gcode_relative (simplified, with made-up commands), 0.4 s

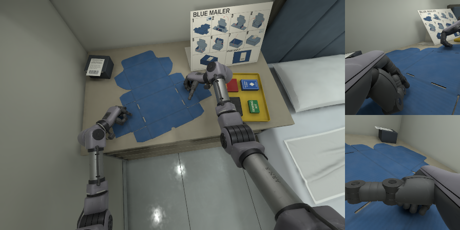R 639 -156 816, -17 35 -92, 79 60 9, 38, tips 107 -14 72, 20 38 111, 5 40 110, -10 38 106, -27 39 98. L 531 172 821, 18 -55 -81, -91 21 -35, 0, tips 21 -44 80, 20 -48 125, 5 -44 74, -11 -40 66, -27 -37 60. Base. Head -9 69. Camera 215 -8 1554, 36 -5 -93, -15 -99 0

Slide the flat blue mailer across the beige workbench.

T1 G91 G1 X0.2 Y0.2 Z-10.7 A0.0 B0.0 C0.0 S37.8
T1 M100 (ring) -0.2 1.7 1.3
T2 G91 G1 X0.2 Y-0.1 Z-10.3
T2 M100 (index) -0.4 1.1 -0.3
M100 (base) -0.3 0.1 0.0
